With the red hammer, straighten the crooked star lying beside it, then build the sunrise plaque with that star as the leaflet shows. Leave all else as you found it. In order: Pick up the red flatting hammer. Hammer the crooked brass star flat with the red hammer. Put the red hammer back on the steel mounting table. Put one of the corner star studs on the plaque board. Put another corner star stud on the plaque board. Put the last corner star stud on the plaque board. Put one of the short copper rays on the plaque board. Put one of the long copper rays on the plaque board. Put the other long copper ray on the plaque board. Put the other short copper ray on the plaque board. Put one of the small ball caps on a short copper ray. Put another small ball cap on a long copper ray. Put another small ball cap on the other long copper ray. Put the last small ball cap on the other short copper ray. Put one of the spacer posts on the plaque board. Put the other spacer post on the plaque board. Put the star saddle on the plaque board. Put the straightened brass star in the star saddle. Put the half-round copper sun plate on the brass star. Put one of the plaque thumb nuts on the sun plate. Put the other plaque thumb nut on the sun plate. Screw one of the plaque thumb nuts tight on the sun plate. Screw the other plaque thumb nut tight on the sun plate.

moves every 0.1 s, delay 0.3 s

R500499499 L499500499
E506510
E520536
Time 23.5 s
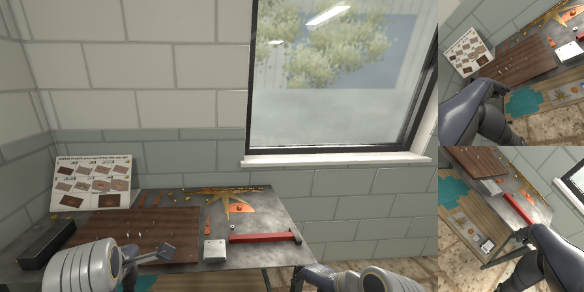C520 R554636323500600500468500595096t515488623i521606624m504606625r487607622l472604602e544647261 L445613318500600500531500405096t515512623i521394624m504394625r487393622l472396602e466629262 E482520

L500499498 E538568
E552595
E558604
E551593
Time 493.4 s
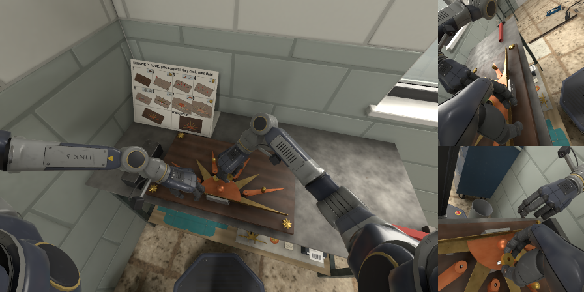C553 R505650325497600499413497450016t514530624i524562625m506560625r490543556l478542550e573615283 L468646305504600499400504500032t515477624i524430626m506429625r490460566l478461560e381550283 E500553

Rt504520494i498488496 L467470472e481482439
L470472474
L474476478e493490446
L481482484e495500456
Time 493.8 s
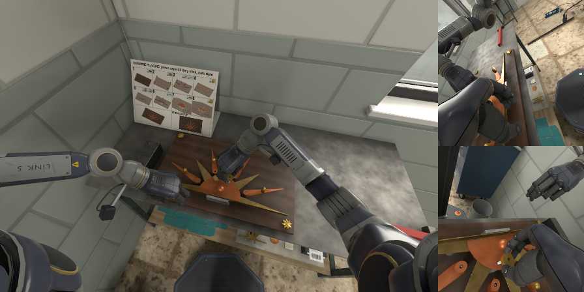C553 R505650325497600499413497450016t514530624i524562625m506560625r490543556l478542550e573615284 L456635295504600500400504500032t515477624i524430626m506429625r490460566l478461560e372542259 E500553

L488488489e498503471
L494494494
hold
hold
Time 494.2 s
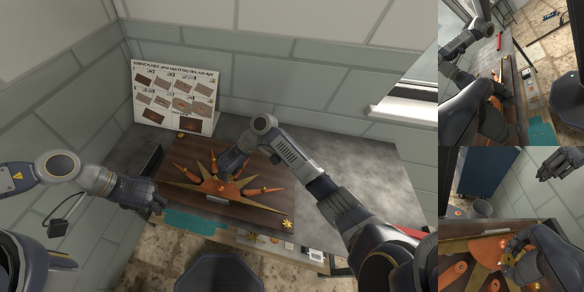C553 R505650326497600499413497450016t514530624i524562626m506560625r490543556l478542550e573615284 L445625287504600500400504500032t515477624i524430626m506429625r490460566l478461560e370540240 E500553

hold
hold
hold
hold
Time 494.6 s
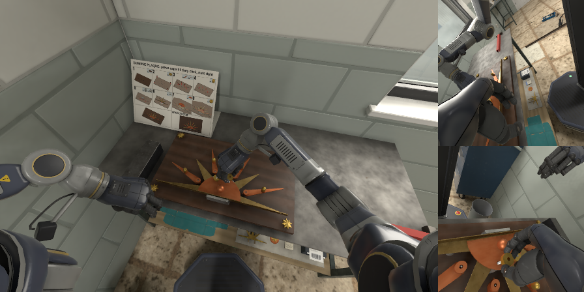C553 R505650326497600499413497450016t514530624i524562626m506560625r490543556l478542550e573615284 L444624286504600499400504500032t515477624i524430626m506429625r490460566l478461560e370540239 E500553

hold
R500504499t504520493
R500508499
R500507499
R501504499
R501503499
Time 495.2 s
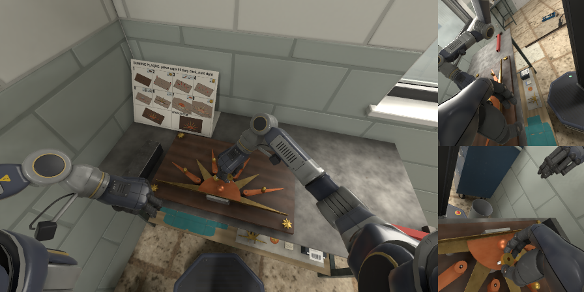C553 R505651326497600499413497450016t515530624i524562626m506560625r490543556l478542550e573615283 L444624286504600499400504500032t515477624i524430626m506429625r490460566l478461560e370540239 E500553

R501502499
R501502499
R501502499
hold
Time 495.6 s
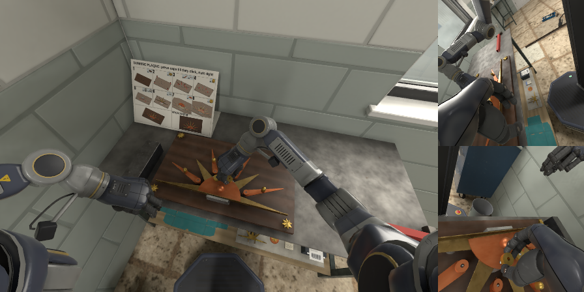C553 R505653326497600499413497450016t515530624i524562626m506560625r490543556l478542550e573616283 L444624286504600499400504500032t515477624i524430626m506429625r490460566l478461560e370540239 E500553

hold
hold
hold
hold
